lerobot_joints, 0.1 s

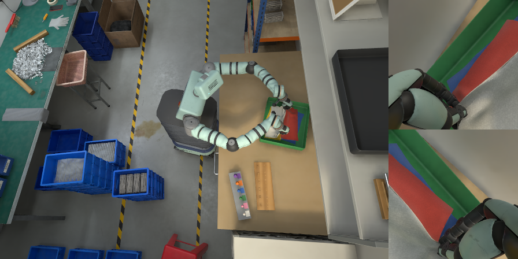R joints 113 44 -71 68 99 -92 77, 723 -100 90, -8 0 -100, 100 0 -8, 0, tips 13 32 104, 18 40 105, 3 37 104. L joints 108 40 -60 67 94 -100 80, 719 83 91, -8 1 -100, -100 0 8, 0, tips 18 -40 102, 16 -50 104, 4 -32 102. Torso joints 94. Base. Camera 492 -734 1592, -22 32 -92, 95 27 -13
{"right_j1.pos": 112.9, "right_j2.pos": 44.3, "right_j3.pos": -70.8, "right_j4.pos": 67.5, "right_j5.pos": 98.9, "right_j6.pos": -91.7, "right_j7.pos": 77.1, "right_grip.pos": 0, "right_thumb_x.pos": 13.4, "right_thumb_y.pos": 31.6, "right_thumb_z.pos": 103.9, "right_index_x.pos": 18.2, "right_index_y.pos": 39.8, "right_index_z.pos": 104.8, "right_middle_x.pos": 3.4, "right_middle_y.pos": 36.8, "right_middle_z.pos": 104.1, "left_j1.pos": 108.4, "left_j2.pos": 40.0, "left_j3.pos": -60.1, "left_j4.pos": 67.0, "left_j5.pos": 94.0, "left_j6.pos": -100.3, "left_j7.pos": 79.6, "left_grip.pos": 0, "left_thumb_x.pos": 17.5, "left_thumb_y.pos": -40.2, "left_thumb_z.pos": 101.8, "left_index_x.pos": 15.6, "left_index_y.pos": -49.9, "left_index_z.pos": 104.1, "left_middle_x.pos": 4.2, "left_middle_y.pos": -32.3, "left_middle_z.pos": 101.5, "t1.pos": 94.4, "forward.pos": 0.0, "left.pos": 0.0, "turn_left.pos": 0.0}

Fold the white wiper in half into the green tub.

{"right_j1.pos": 112.4, "right_j2.pos": 42.5, "right_j3.pos": -70.6, "right_j4.pos": 63.6, "right_j5.pos": 98.6, "right_j6.pos": -90.7, "right_j7.pos": 74.5, "right_grip.pos": 0, "right_thumb_x.pos": 17.0, "right_thumb_y.pos": 62.4, "right_thumb_z.pos": 86.8, "right_index_x.pos": 13.7, "right_index_y.pos": 17.8, "right_index_z.pos": 91.3, "right_middle_x.pos": 5.1, "right_middle_y.pos": 28.1, "right_middle_z.pos": 97.9, "left_j1.pos": 107.9, "left_j2.pos": 38.4, "left_j3.pos": -59.9, "left_j4.pos": 63.4, "left_j5.pos": 92.8, "left_j6.pos": -98.5, "left_j7.pos": 76.8, "left_grip.pos": 0, "left_thumb_x.pos": 17.1, "left_thumb_y.pos": -63.0, "left_thumb_z.pos": 87.4, "left_index_x.pos": 16.9, "left_index_y.pos": -32.2, "left_index_z.pos": 95.9, "left_middle_x.pos": 4.2, "left_middle_y.pos": -29.0, "left_middle_z.pos": 99.4, "t1.pos": 94.4, "forward.pos": 0.0, "left.pos": 0.1, "turn_left.pos": 0.0}
